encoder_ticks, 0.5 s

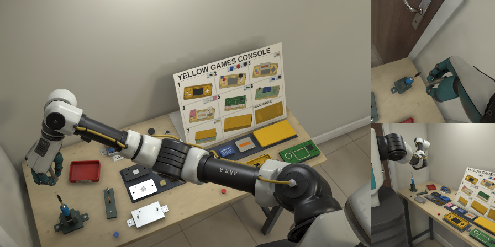R joints 55 38 60 57 -98 -53, 565 -470 1030, -1 0 -100, 73 69 0, 10, tips 15 33 124, 24 59 125, 7 58 125, -10 42 56, -22 42 51. Torso joints 381. Base. Camera 361 111 1993, -16 -57 -80, -97 22 4
2670,2480,2732,2699,934,1444,10,15,33,124,24,59,125,7,58,125,-10,42,56,-22,42,51,381,0,0,2048

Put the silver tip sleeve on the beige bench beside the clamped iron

2559,2495,2753,2658,1108,1589,0,15,43,122,23,53,123,6,54,123,-11,43,56,-22,42,51,381,0,0,2048
